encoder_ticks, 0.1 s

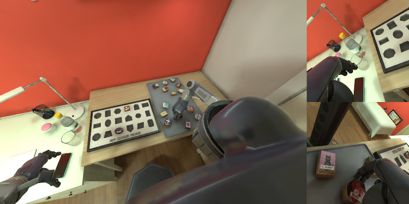R joints 84 56 -90 70 91 -99 -120, 329 -392 24, -1 2 -100, -33 94 2, 51, tips 15 13 124, 24 80 125, 6 79 125, -10 40 66, -21 40 59. L joints 107 62 -99 141 46 -74 33, 330 272 187, 0 0 -100, -100 0 0, 96, tips 15 12 123, 21 -106 124, 4 -106 125, -13 -107 122, -28 -104 102. Torso joints 639. Base. Head -31 52. Camera 97 -39 673, 53 -31 -79, -51 -86 0
3002,2690,1026,2849,3081,917,680,51,15,13,124,24,80,125,6,79,125,-10,40,66,-21,40,59,3260,2757,924,3654,2568,1201,2426,96,15,12,123,21,-106,124,4,-106,125,-13,-107,122,-28,-104,102,639,0,0,2048,1700,2639

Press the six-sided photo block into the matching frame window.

3003,2690,1026,2850,3081,917,680,43,15,17,124,24,75,125,6,75,125,-10,40,66,-21,40,60,3260,2757,924,3654,2567,1201,2426,96,15,12,123,21,-106,124,4,-106,125,-13,-107,122,-28,-104,102,639,0,0,2048,1700,2639
